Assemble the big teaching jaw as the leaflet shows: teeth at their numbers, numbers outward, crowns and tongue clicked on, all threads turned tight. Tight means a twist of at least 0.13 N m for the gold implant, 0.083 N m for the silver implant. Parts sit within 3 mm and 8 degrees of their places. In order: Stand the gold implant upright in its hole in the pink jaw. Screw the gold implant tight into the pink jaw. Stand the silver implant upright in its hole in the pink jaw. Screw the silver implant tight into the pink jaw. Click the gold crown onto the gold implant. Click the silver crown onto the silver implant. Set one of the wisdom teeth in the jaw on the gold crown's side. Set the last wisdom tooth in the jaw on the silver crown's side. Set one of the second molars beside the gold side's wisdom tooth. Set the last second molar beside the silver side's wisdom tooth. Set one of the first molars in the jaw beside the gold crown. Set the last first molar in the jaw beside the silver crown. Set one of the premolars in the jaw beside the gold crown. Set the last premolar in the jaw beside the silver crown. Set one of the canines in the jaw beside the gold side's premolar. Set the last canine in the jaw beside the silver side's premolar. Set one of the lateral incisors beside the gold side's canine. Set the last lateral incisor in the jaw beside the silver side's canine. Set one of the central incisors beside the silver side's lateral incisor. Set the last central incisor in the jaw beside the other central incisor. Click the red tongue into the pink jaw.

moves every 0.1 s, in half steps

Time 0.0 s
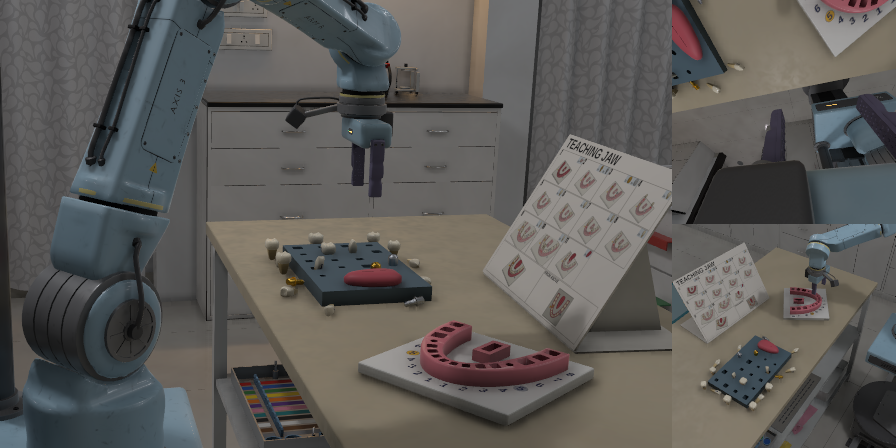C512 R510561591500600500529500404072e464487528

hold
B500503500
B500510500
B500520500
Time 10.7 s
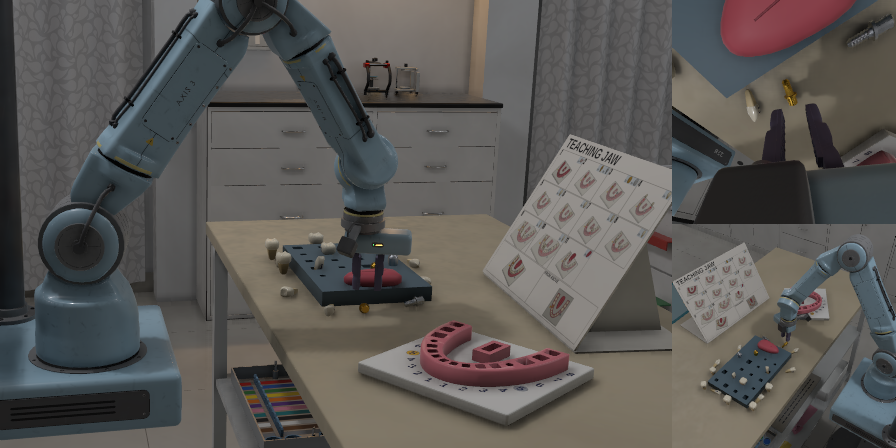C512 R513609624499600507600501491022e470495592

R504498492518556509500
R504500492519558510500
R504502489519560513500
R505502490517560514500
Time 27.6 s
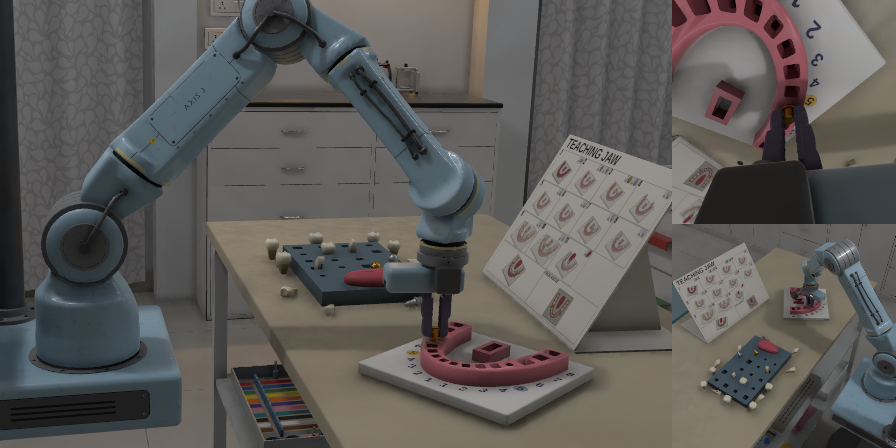C512 R539607567500600499400500496010e482505595

R499498496500608500500e512520548
R497498497500606500500
R497498497500606500500
R496498498500608500500
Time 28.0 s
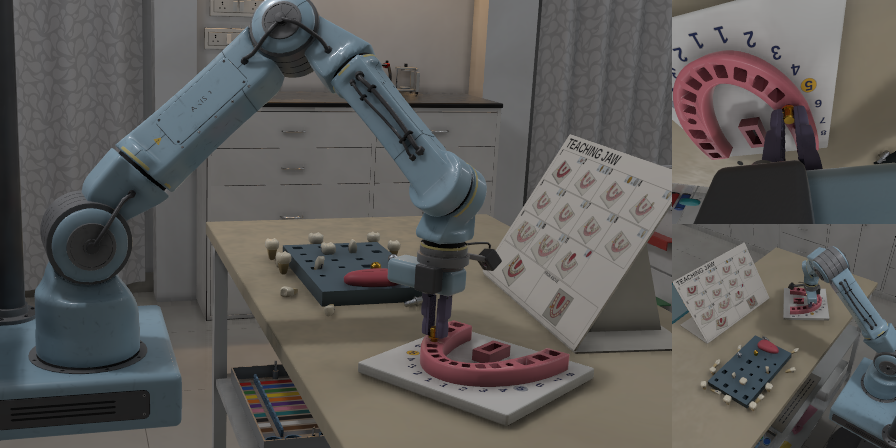C512 R539607566499600499428499570010e485510605

R496498498499608498500
R496498501500606497500
R496498501502604499500
R496498501500608500500
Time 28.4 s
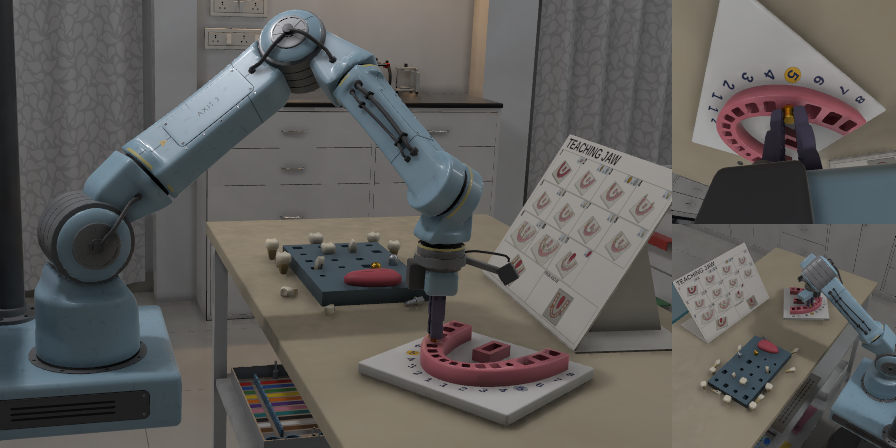C512 R538607565499600500501500600010e487516614

R495498504500608500500
R495498504500608500500
R497498505500604500500
R498498504499588498500
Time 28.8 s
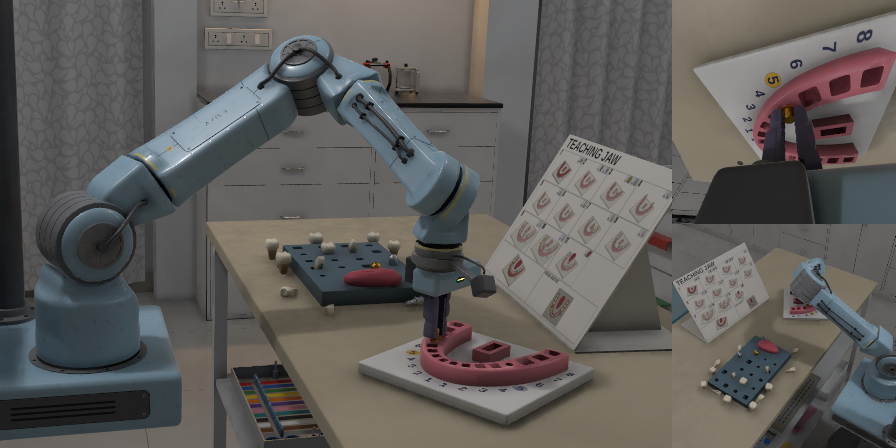C512 R537607566499600501574501568010e490526624

R498498504499568498500e510542533
R500498503500538500500
R501498502500512500509
R497498500
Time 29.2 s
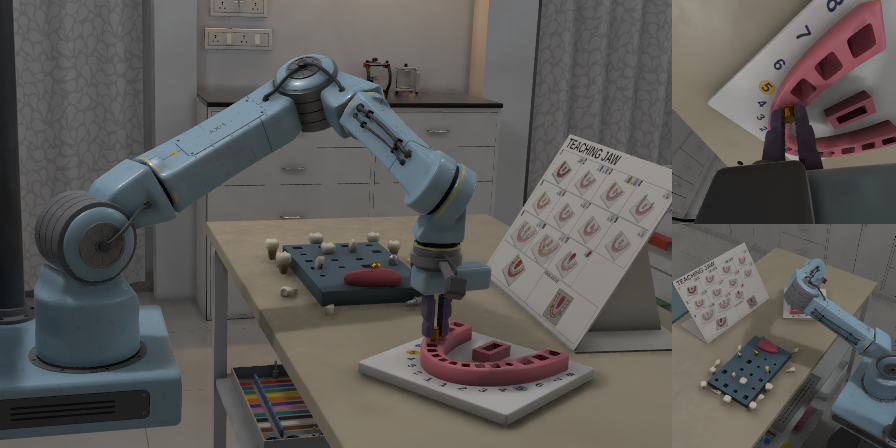C512 R537607566499600500592501540014e491532629

R496500498
hold
R499502498500494500500
R499500498500472500500
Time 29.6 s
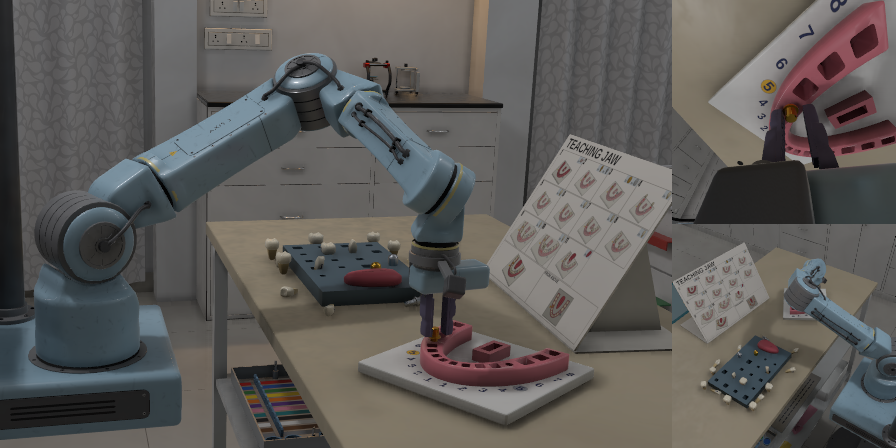C512 R536607566500600500591500542019e491531629

R500500497500444500500
R503500495500414500500
R505500493500394500500
R506500495500388500500
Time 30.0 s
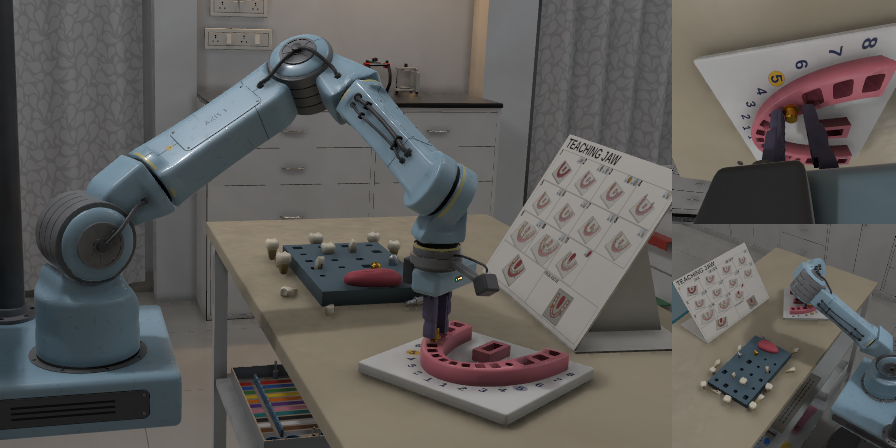C512 R537607565499600500552500586020e489523622

R507500496500386500500
R510500499498386501500
R508498501498386501500
R508498504501386502500
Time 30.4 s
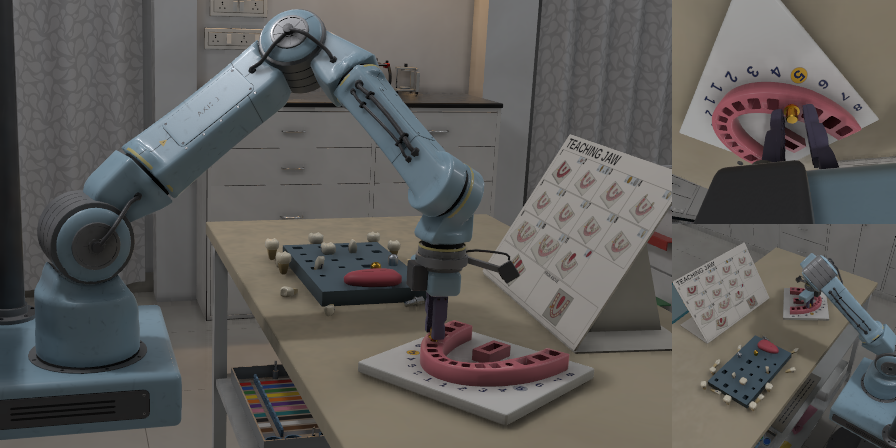C512 R539607565499600499468501595019e487514611

R507500505501386502500
R507500505500386500500
R504500507500386500500
R502500506500388500500
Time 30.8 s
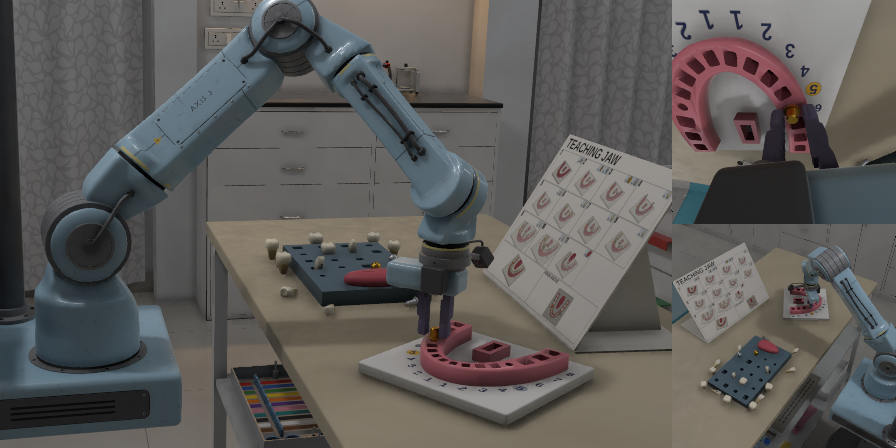C512 R540607566500600499407500537019e484508601

R501500507500386500500
R499500508498386501500
R496500508498386501500
R495500507501384502500
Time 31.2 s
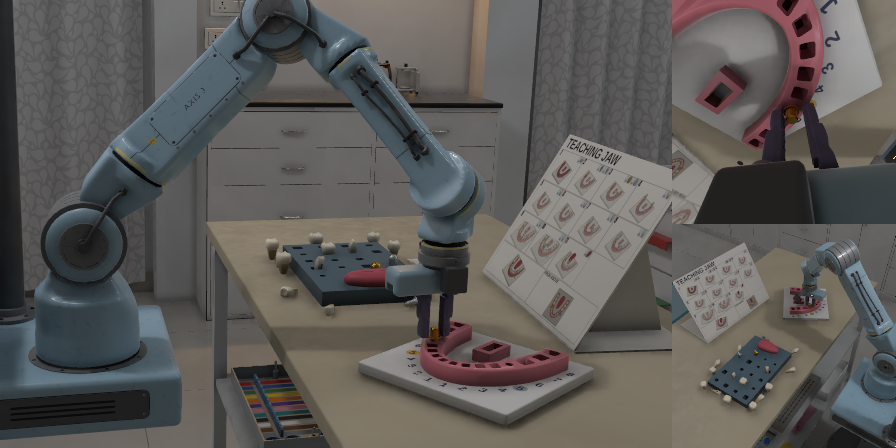C512 R540607568500600499411500454019e482504592

R494500505501386502500
R494500505500386500500
R493500504500388500500
R492500499500386500500
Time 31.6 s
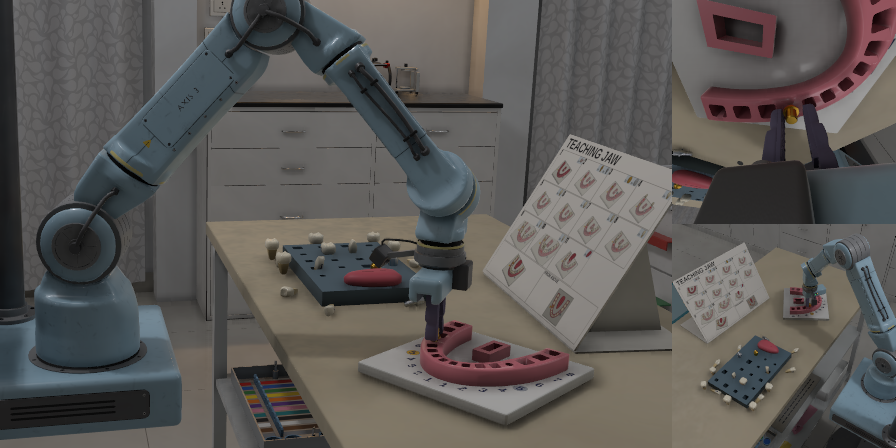C512 R538607569500600500478500402019e479502582

R492500499500388500500
R492500499500386500500
R492500496500386500500
R495500494500386500500
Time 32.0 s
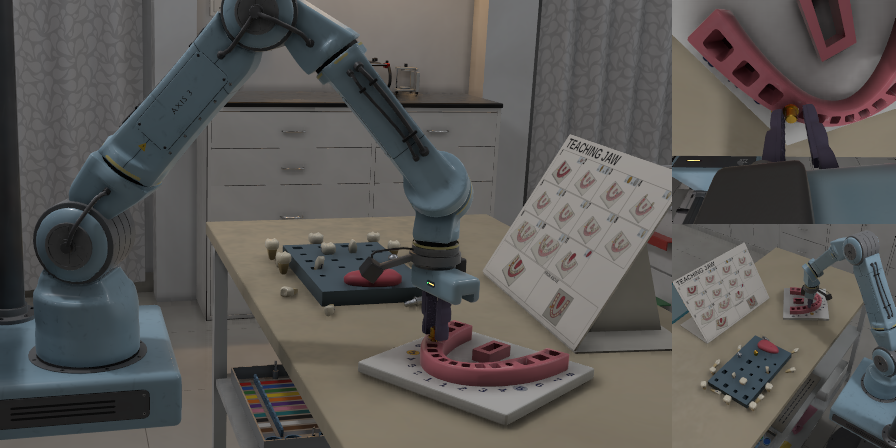C512 R537607568500600500559500419019e477501573

R495500494500384500500
R496500493500386500500
R498500491500396500500
R500500494500436500500
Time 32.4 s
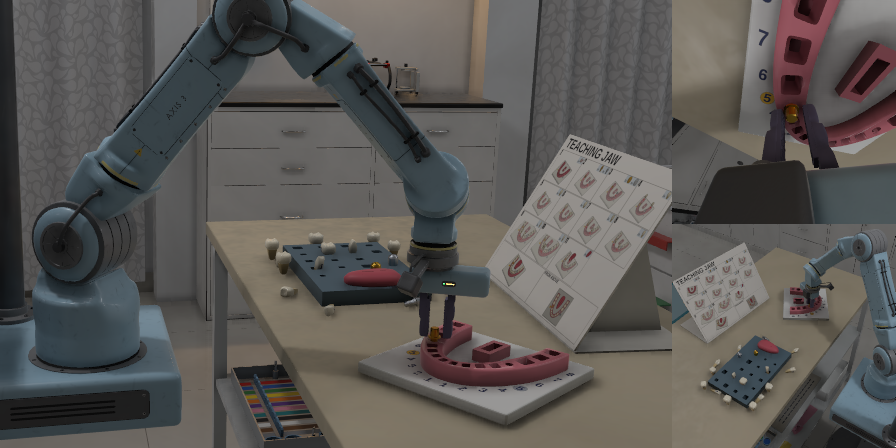C512 R536607567500600500600500492019e476501564

hold
hold
hold
R500500497500452500500
